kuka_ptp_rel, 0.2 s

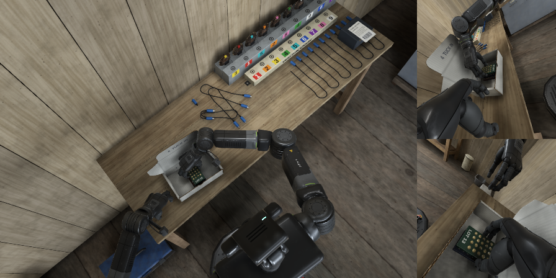R joints 70 22 -74 79 92 -63 -41, 493 11 57, -1 0 -100, 1 100 0, 50, tips 15 12 125, 24 77 125, 6 77 125, -10 43 55, -22 42 51. L joints 55 64 -54 120 84 -62 -11, 404 196 123, 0 0 -100, -50 87 0, 65, tips 14 -6 124, 24 -87 126, 6 -87 125, -10 -40 66, -21 -39 59. Torso joints 285. Base. Camera 14 99 1484, 36 -15 -92, -56 -83 -9

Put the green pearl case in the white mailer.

R: PTP_REL {A1 -0.57, A2 -0.26, A3 -0.12, A4 -0.69, A5 -0.21, A6 0.41, A7 -0.65}
R: GRIP(35.1)
L: PTP_REL {A1 -0.04, A2 0.05, A3 0.01, A4 -0.07, A5 0.09, A6 0.06, A7 -0.13}
L: GRIP(65.8)
